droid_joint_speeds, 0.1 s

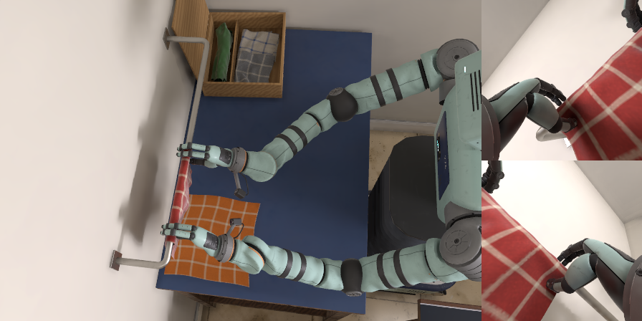R joints 78 3 -43 50 -55 -59 119, 734 73 362, 99 3 -14, 14 0 99, 38, tips 13 14 104, 18 64 105, 4 65 106. L joints 49 16 9 81 2 -4 12, 736 264 364, 99 -4 -14, -14 0 -99, 38, tips 13 -14 104, 17 -64 105, 4 -65 105. Torso joints 227. Base. Camera 453 472 1364, 13 -37 -92, -99 -12 -9

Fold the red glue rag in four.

[0.00, 0.00, 0.00, 0.00, 0.00, 0.00, 0.00, 0.54, 0.000, 0.011, 0.000, 0.000, -0.010, 0.000, 0.000, -0.010, 0.000, 0.00, 0.00, 0.00, 0.00, 0.00, 0.00, 0.00, 0.54, 0.000, -0.011, 0.000, 0.000, 0.000, 0.000, 0.000, 0.000, 0.000, 0.000, 0.000, 0.000, 0.00]
